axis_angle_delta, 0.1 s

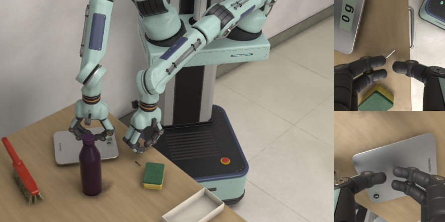R 544 -522 63, -1 -4 -100, -32 -95 4, 10, tips 0 -17 159, 15 16 160, -15 15 160. L 578 -346 26, 5 -9 -99, -46 88 -10, 11, tips 0 18 158, 15 -16 160, -15 -16 160. Camera 1993 -596 1390, -75 18 -64, 20 98 4

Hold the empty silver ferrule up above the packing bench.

right position: 0.0 0.0 0.0; gripper: 1.1; thumb: 0.0 0.0 0.0; index: 0.0 0.0 0.0; middle: 0.0 0.0 0.0
left position: -0.2 -0.6 -1.1; rotation: -0.48 -0.86 0.19 0.2; gripper: 1.1; thumb: 0.0 0.0 0.0; index: 0.0 0.0 0.0; middle: 0.0 0.0 0.0
